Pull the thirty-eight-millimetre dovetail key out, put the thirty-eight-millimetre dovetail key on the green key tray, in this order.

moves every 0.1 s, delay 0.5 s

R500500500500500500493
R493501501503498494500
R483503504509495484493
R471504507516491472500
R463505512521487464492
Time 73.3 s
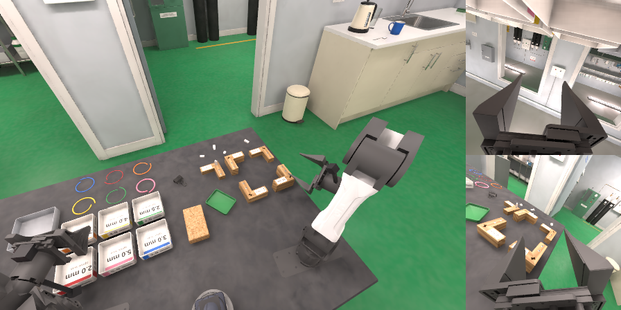C546 R548632365425514565543437564075 L390632311491514599400500491075

R460503517524485460500
R460501520527483459493
R459501520527480460500
R459502520525476462493
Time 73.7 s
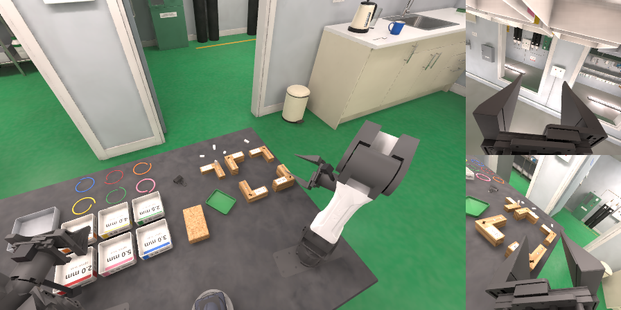C546 R542632367424521562526423558061 L390632311491514599400500491075

R459503519523473464500
R457507517521471465493
R457510514520469466500
R458510512519466467500
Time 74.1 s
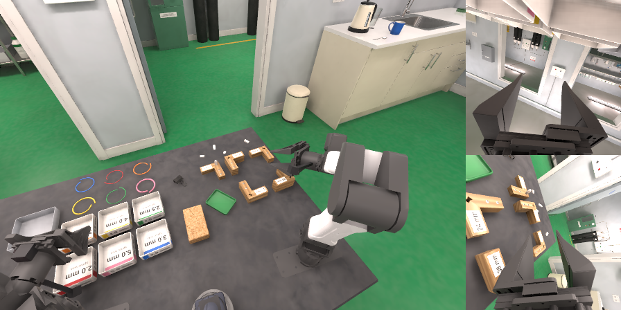C546 R525634373427542554469409528046 L390632311491514599400500491075

R459510512519464469500
R458511513519462470500
R460513511517460471500
R464515510515459472500
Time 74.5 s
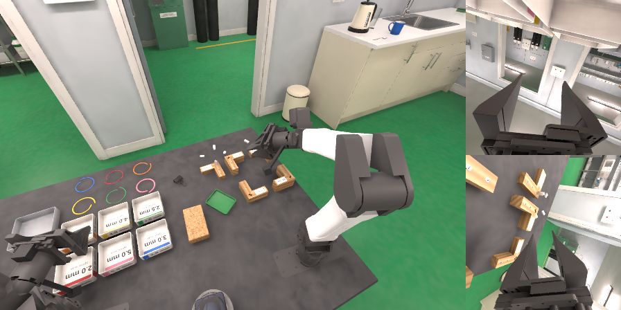C546 R508635381433560543428433481032 L390632311491514599400500491075

R471516507512462477500
R479516504509469482500
R488513500505480488500
R495508499502490493500
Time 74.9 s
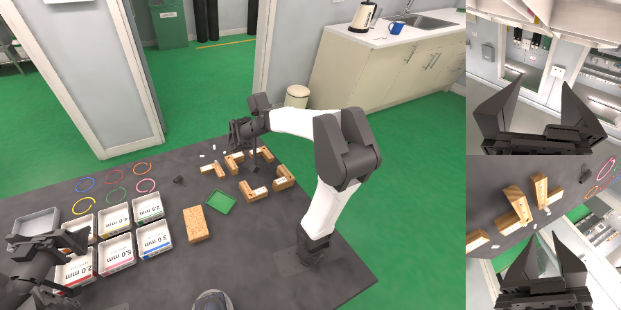C546 R492638387441575531432474432032 L390632311491514599400500491075

hold
hold
R502505499
R499514498501496496500
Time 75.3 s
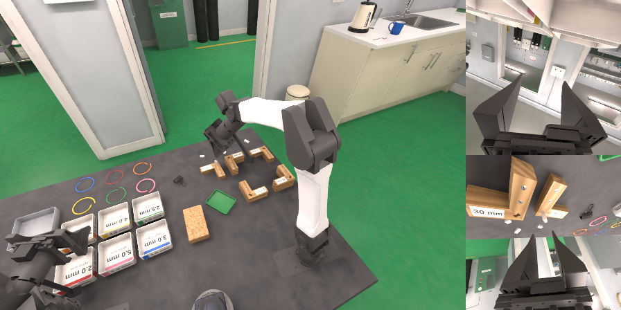C546 R482643390449584520461499408032 L390632311491514599400500491075

R496522496502494495500
R496527495502493495500
R497527496502494496500
R498524498
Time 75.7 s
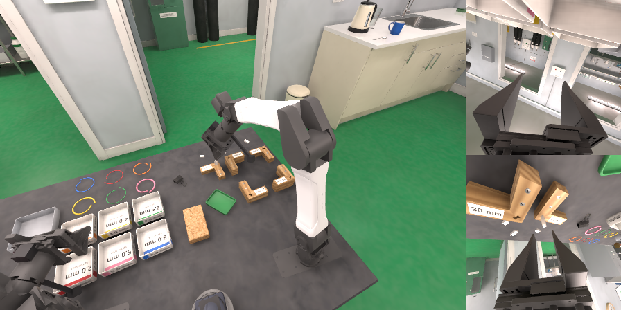C546 R481643390449583521463500407032 L390632311491514599400500491075

R499520499501498497500
R500514499
hold
R500507499500499499500
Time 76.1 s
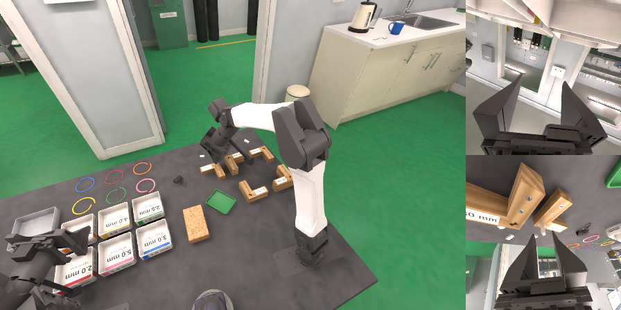C546 R479650389450584520470505405032 L390632311491514599400500491075

R500507499500499499468
hold
hold
hold
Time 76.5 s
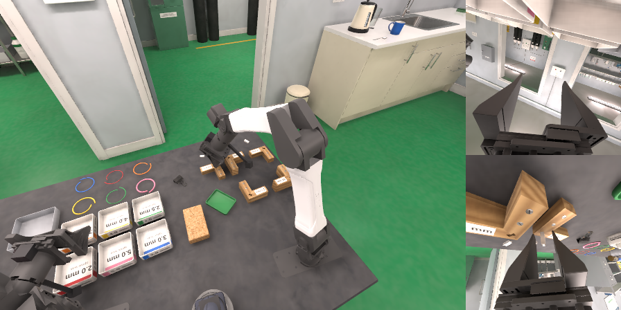C546 R478653389451585520471506404032 L390632311491514599400500491075

hold
hold
hold
hold
R499497498500499500500
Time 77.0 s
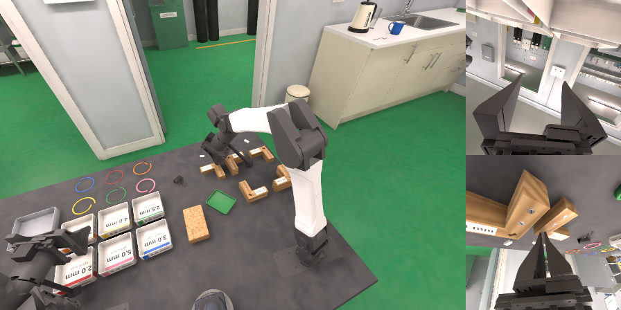C546 R478653390451585521471507405006 L390632311491514599400500491075

R499487499501499500500
R499481499
R499476499501499501500
R498470499
R498463498
R499458499
R499456498
R498460498
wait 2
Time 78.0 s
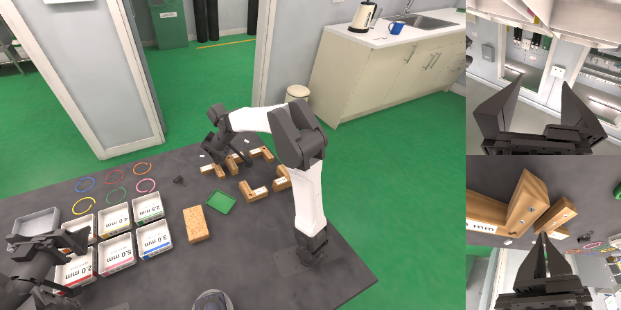C546 R479651390452585520471507404006 L390632311491514599400500491075

hold
R503487487501500501500
R505490477500500500500
R506492465500500500500
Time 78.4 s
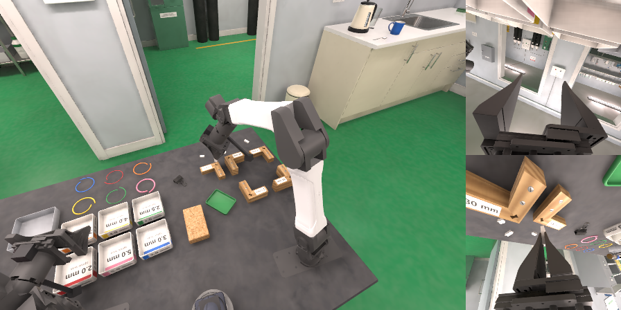C546 R478643390452585520471507404006 L390632311491514599400500491075

R505495458501501501500
R506498453
R507500453501500501500
R507502454502500502500
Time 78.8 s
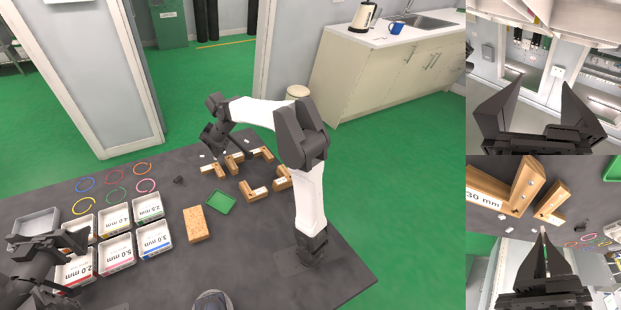C546 R479641388451585521471507404006 L390632311491514599400500491075

R507505455
R506510459
R505516467
R503519477
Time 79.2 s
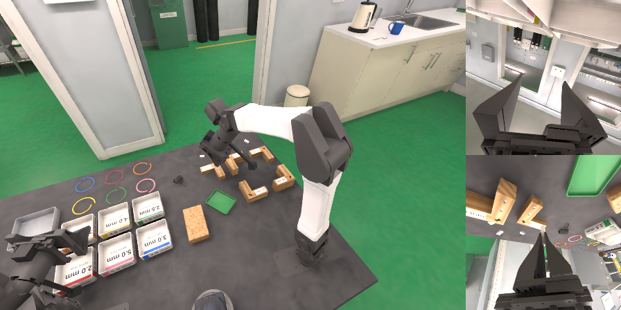C546 R481639371451585520471506404006 L390632311491514599400500491075

R502517487501501502500
R500510494
hold
R499499500
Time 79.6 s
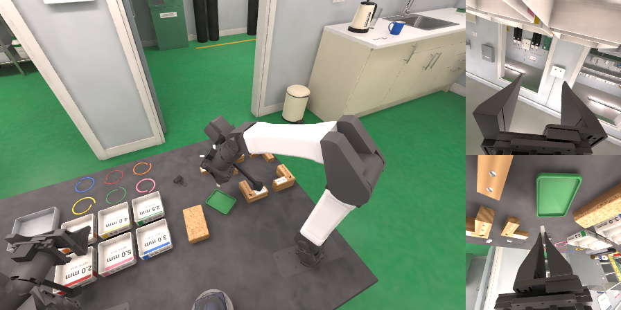C546 R483643354450584521471507404006 L390632311491514599400500491075

hold
R500500500
R501506499500500501500
R502512499498500501500
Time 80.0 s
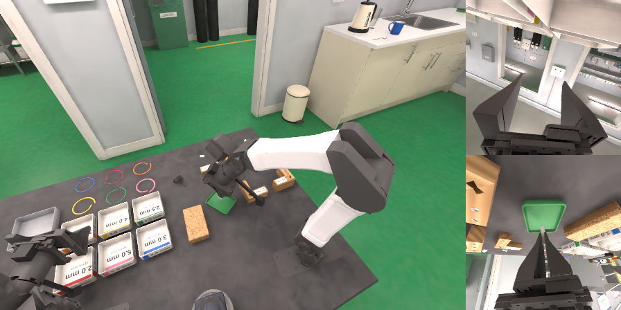C546 R484649349450584521471506405006 L390632311491514599400500491075

R500513499498500502500
R500513500
R501511500
R501510499
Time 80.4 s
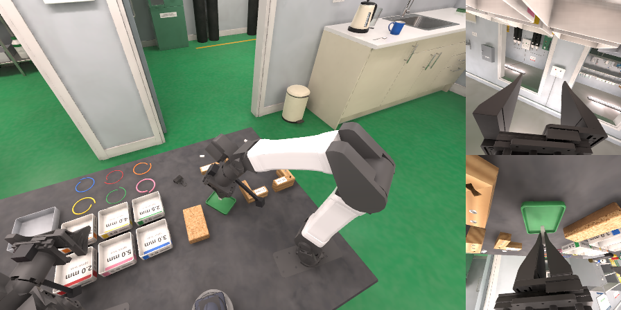C546 R484650349449584521471506405006 L390632311491514599400500491075

hold
hold
hold
R503508498498501499526
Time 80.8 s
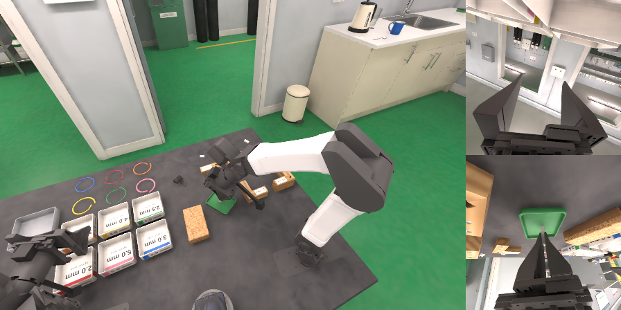C546 R484653349448583520471505404006 L390632311491514599400500491075

hold
R503508498
R502507499498500499500
R503501498498500499513
R504489497
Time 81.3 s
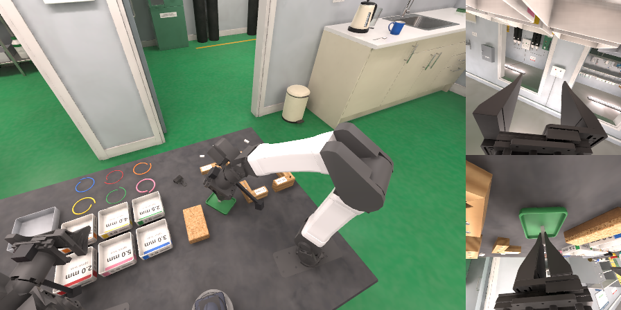C546 R484653349447582521471505404008 L390632311491514599400500491075

R506474497499500500515
R505456499
R503448500501500503515
R503452499
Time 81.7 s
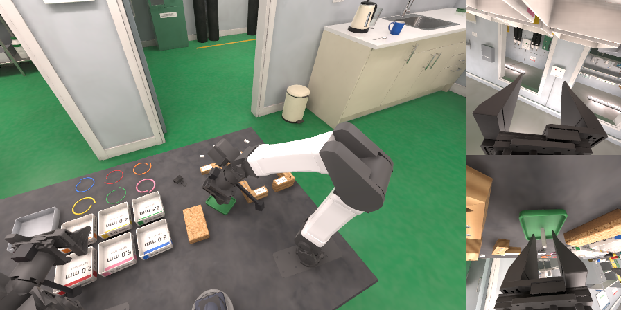C546 R484654349448583520471504405042 L390632311491514599400500491075

R504465498
hold
hold
R500494500
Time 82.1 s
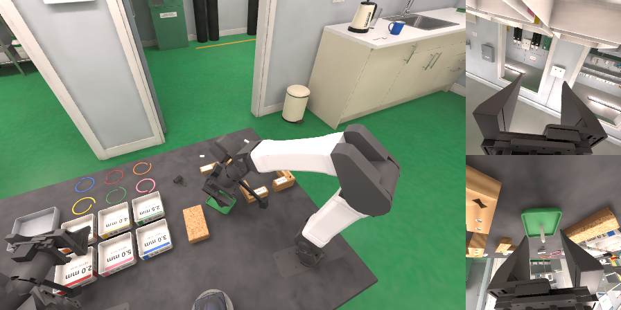C546 R487645347449584519470503405070 L390632311491514599400500491075

hold
hold
hold
hold
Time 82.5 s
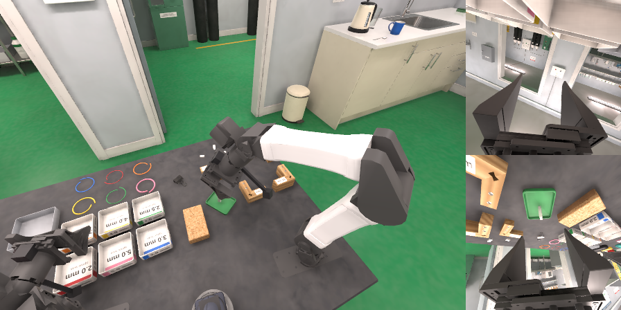C546 R488635347449584519470503405075 L390632311491514599400500491075

hold
hold
hold
hold
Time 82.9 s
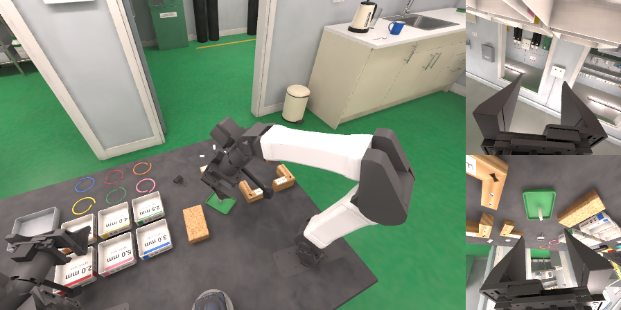C546 R488635347449584519470503405075 L390632311491514599400500491075

hold
hold
hold
hold
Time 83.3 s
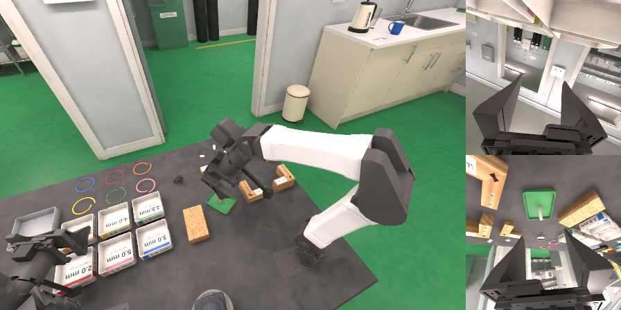C546 R488635347449584519470503405075 L390632311491514599400500491075

done
